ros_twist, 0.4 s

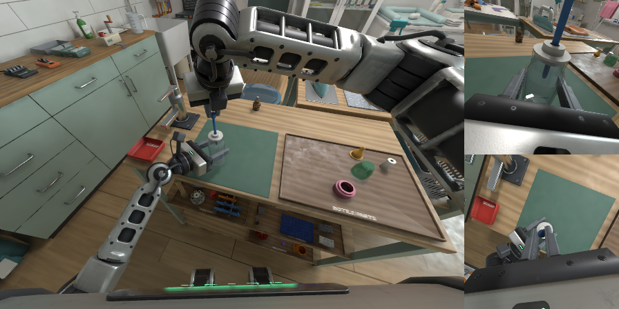R 462 41 215, 40 13 -91, 30 -95 0, 13. L 470 35 69, 65 -73 -20, -75 -66 0, 57. Base. Camera 116 -2 462, 63 -1 -78, -2 -100 0

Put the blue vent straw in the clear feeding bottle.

right_twist: {linear: {x: 0.000, y: -0.001, z: -0.129}, angular: {x: 0.00, y: 0.00, z: 0.00}}
right_gripper: {position: 0.000}
left_twist: {linear: {x: 0.000, y: 0.000, z: 0.000}, angular: {x: 0.00, y: 0.00, z: 0.00}}
left_gripper: {position: 0.047}
cmd_vel: {linear: {x: 0.000, y: 0.000}, angular: {z: 0.000}}
